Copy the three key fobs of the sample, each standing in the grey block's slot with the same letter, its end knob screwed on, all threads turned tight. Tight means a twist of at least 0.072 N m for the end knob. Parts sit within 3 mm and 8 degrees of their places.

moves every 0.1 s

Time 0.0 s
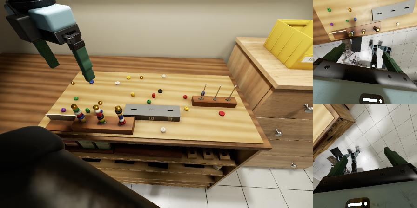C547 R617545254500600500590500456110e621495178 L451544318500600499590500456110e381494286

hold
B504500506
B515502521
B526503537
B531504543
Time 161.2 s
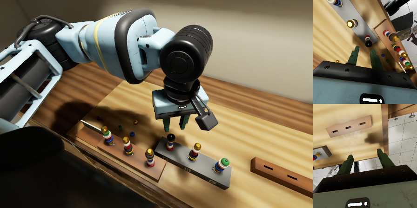C547 R601576253500600500589500455070e634535185 L512579302500600500404500472034e442531328

L483508514500446500500e479500500
L483508514499447500500
L483508514500447499500
L483508514500447500500
L483508514500447500500e479501498
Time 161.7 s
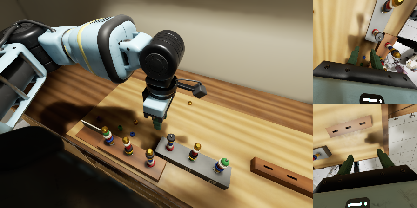C547 R601576253500600500589500455070e635535185 L503584309500600500471500404034e430533328

L483509514500447500500e480499497
L483509513500447499500
L483510513500447499500
L483511514499447500500
L483510514499447500500e481504496
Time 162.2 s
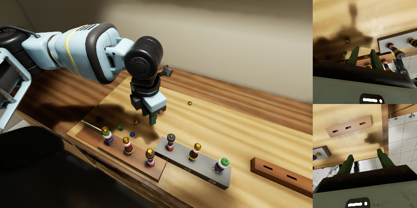C547 R601576253500600500589500455070e634535185 L494589317500600500564500424034e418535326

L483510514500447500500e481501495
L483510514501447500500e481504495
L484511514501447499500e482504494
L483514513500447499500e483507494
L483513514500448499500e482505493
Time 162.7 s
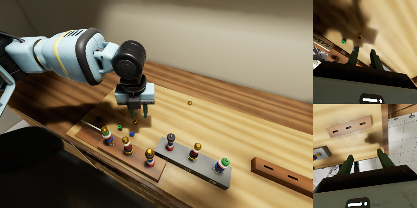C547 R600575253500600500589500455070e634534185 L485595324500600500599500512034e408536323

L484516512499452500500e485507494
L487514511500459500500e489506495
L492513507500473500500e493506497
L496509504500487500500
L499505501500495500500
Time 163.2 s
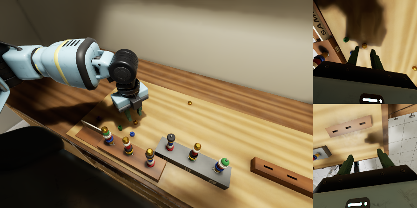C547 R601576253500600500589500455070e634535185 L480602328500600500579500561034e403540321

L500502500
hold
hold
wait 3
L500509500
L499518500
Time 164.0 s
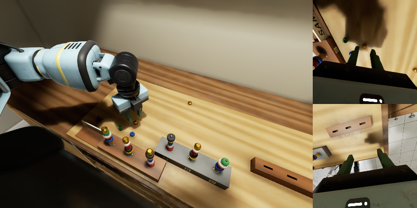C547 R601576253500600500589500455070e634535185 L480603328500600500579500561034e403541321

L499521500
L500518500
L500513500
L500508499
L501504500
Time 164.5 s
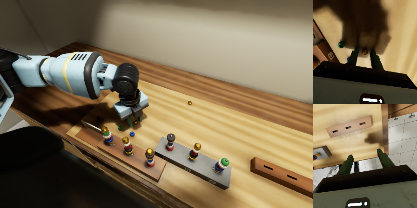C547 R601576253500600500589500455070e634535185 L480612328500600500579500561034e404545321

hold
L500500500
L499500500500500500466
hold
L500500500
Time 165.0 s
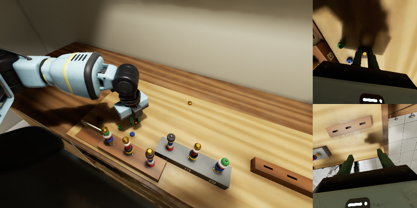C547 R601576253500600500589500455070e634535185 L480612328500600500579500561017e404545321

hold
L500499500
L501493499
L503486497
L509479491
L516473485e512488506
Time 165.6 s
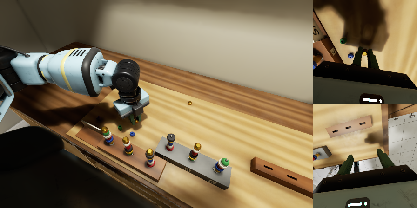C547 R601576253500600500589500455070e635535185 L481607326500600500579500561017e405543322

L522470480e521484509
L525469475
L527469473
L529469473
L529472472500500500500
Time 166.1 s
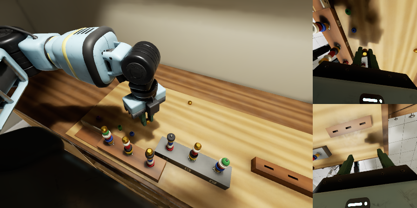C547 R600575253500600500589500455070e634535185 L495589313500600500579500561017e419534326

L529473472
L527475474
L524479477e531483501
L519485482
L514491487
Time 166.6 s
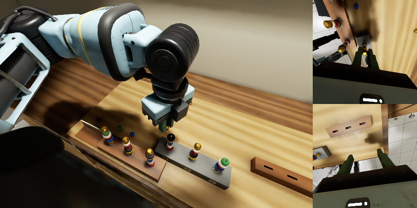C547 R601576253500600500589500455070e634535185 L508578301500600500579500561017e436527328

L509497492
L505499495
L502501498
hold
hold
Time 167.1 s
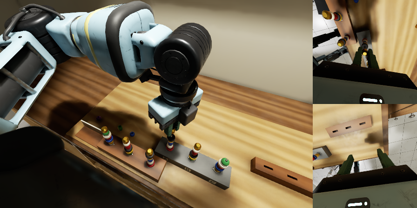C547 R601576253500600500589500455070e634535185 L511577298500600500579500561017e440526328

hold
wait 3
L502505498
L504510497
L502510498
L500508500
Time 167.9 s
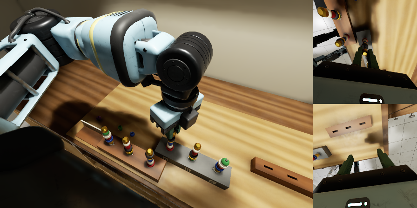C547 R601576253500600500589500455070e634535185 L512580297500600500579500561017e441528328

L498508502
L498507502
L499506501
L500505500
hold
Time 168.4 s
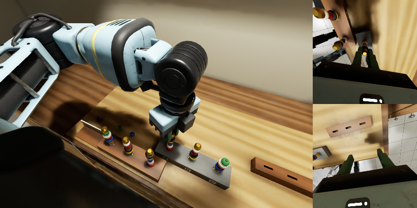C547 R601576253500600500589500455070e634535185 L511584298500600500579500561017e440530328

hold
L501502500500512500500
L501501500500526500500
L501501500500540500500
L500502500500552500500e500503500
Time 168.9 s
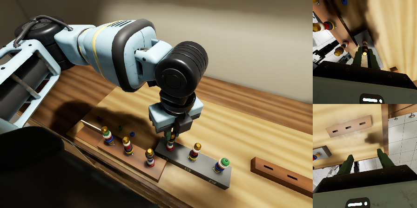C547 R601576253500600500589500455070e634535185 L512584298500600500592500539017e441531328

L500501500500557501500
L500501500500558501500
L500501500500559501500e502504500
L500501500500559501500
L500501499501558501500
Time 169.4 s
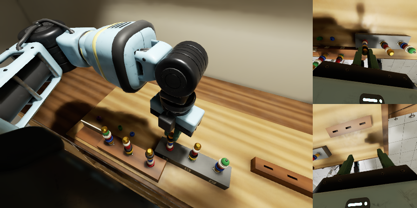C547 R601576253500600500589500455070e634535185 L512584298500600500572500431017e441533329

L500501499501557501500e503504500
L500501500500558501500
L499501500500558501500e500502500
L499501500501558501500
L499501500501558501500
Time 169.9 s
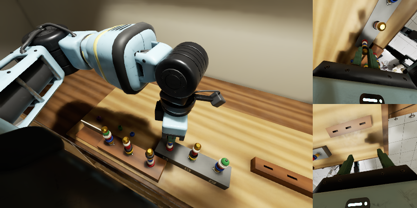C547 R601576253500600500589500455070e634535185 L512584297500600500473500404017e441535329

L500501500501558501500e499503501
L500501500500558500500
L499501500500558500500
L499501500500558500500e499502500
L500501501501558500500
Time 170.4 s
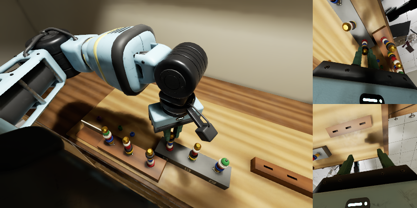C547 R601576253500600500589500455070e634535185 L511584297500600500402500479017e441537329

L500501501501558501500
L500501501501558501500
L500501501500558500500e499502500
L499501501500558500500
L499501501500558500500
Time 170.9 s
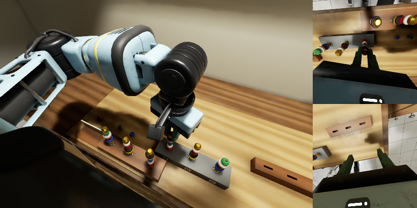C547 R601576253500600500589500455070e635535185 L511584297500600500435500576017e441538329

L500501501501558501500
L500501501501555501500e501500500
L500501501500545501500
L500501501500531501510
L500501500501506500508
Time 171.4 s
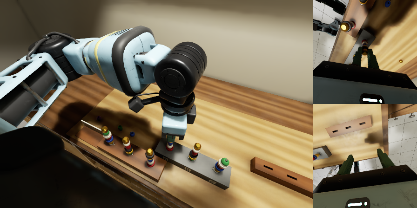C547 R601576253500600500589500455070e634535185 L511584298500600499514501599017e441540329

L501500499501481500500
L501500499500460500500
L501500500500447499500e500496500
L500500500500442499500
L500499500500441500500
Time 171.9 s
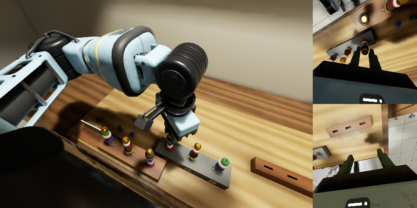C547 R601576253500600500589500455070e634535185 L512584297500600500458500591025e442539329

L500500500499440500500e499495500
L500500500500440499500
L500500500500441499500
L500500500500441500500
L500500500500441500500
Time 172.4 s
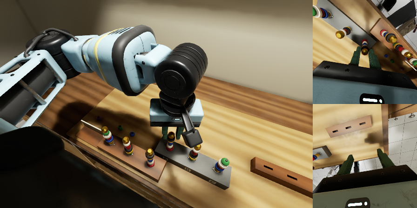C547 R601576253500600500589500455070e635535185 L512584297500600500400500491025e442537329

L500500500500441499500e499496500
L500500500500440499500
L500500500499440500500
L500500500499441500500e499496500
L500500500500441499500
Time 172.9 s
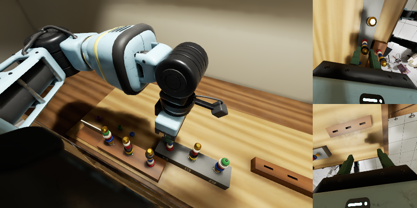C547 R601576253500600500589500455070e634535185 L512584297500600500454500411025e441535329

L500500500500441499500
L500500500500441500500e500495500
L500500500500440500500
L500500500500440499500
L500500500499441499500e500495499
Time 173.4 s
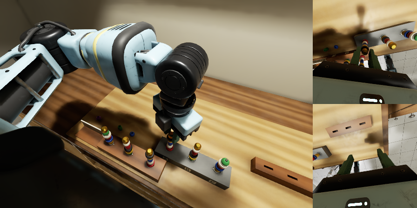C547 R600576253500600500589500455070e634535185 L511584297500600501567500426025e441533329

L500500500499441499500
L500500500500441500500
L500500500500441500500
L500500500500441499500e500494499
L500500500500442499500
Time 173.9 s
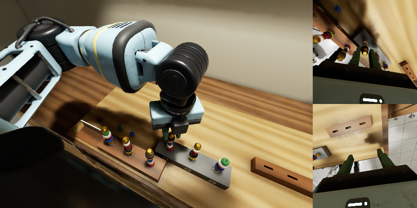C547 R601576253500600500589500455070e634535185 L511584297500600500596500527025e441531328

L500499500500453499500
L500500500500466500500
L500500500500482500500
L500500500500494500500
hold
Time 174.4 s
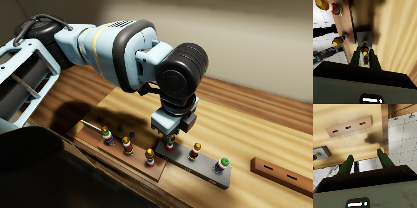C547 R601576253500600500589500455070e634535185 L512584297500600500569500572025e441530328

hold
L500501500500513500475
L500501500500527500500e499499500
L500500500500541500500
L500500500500553501500
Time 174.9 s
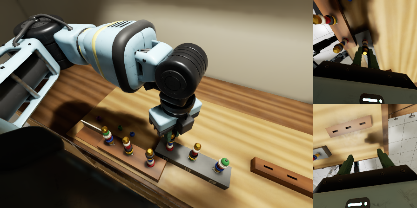C547 R601576253500600500589500455070e634535185 L512584297500600500590500543017e441530328

L500500500500558501500
L500500500500559500500e500503500
L500500500500560500500
L500500500500560501500
L500500500501559501500
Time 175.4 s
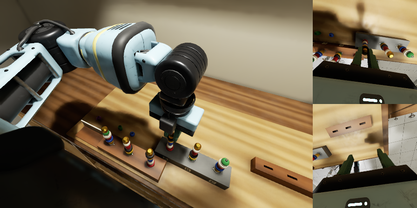C547 R601576253500600500589500455070e635535185 L512584297500600500579500438017e441533329

L500500500501559500500e500502500
L500500501500560501500
L500500501500560501500
L500500500501559501500e499502501
L500500500501559500500
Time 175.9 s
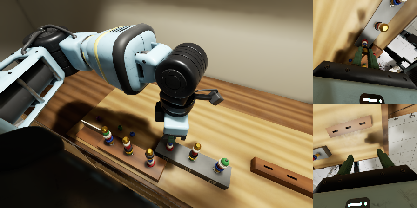C547 R601576253500600500589500455070e634535185 L512584297500600500480500402017e441535329

L500500500501559500500
L500500501501560500500
L500500501501560501500e501500500
L500500500501559501500
L500500500500559500500
